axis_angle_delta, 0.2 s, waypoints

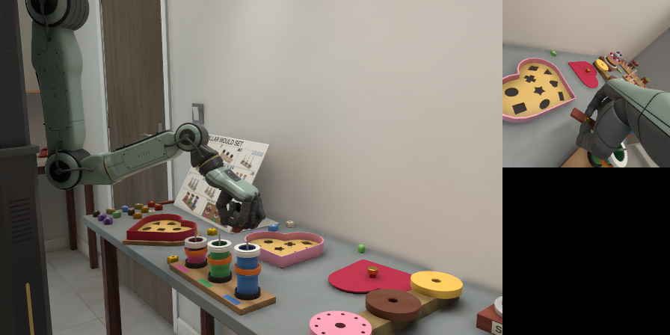R 293 -400 904, 0 1 -100, 27 -96 -1, 4, tips 23 38 128, 24 70 130, 8 54 77, -14 50 69. Base. Camera -574 -1113 1262, 78 61 -17, 62 -79 -1

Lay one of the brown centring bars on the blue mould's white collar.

position: -1.3 -2.7 1.1; rotation: -0.04 0.03 1.00 9.5; gripper: 0.0; thumb: 0.1 0.3 -0.1; index: 0.1 -0.3 -0.1; middle: 0.0 0.0 0.0; ring: 0.0 0.0 0.0
base: 0.0 0.0 0.0
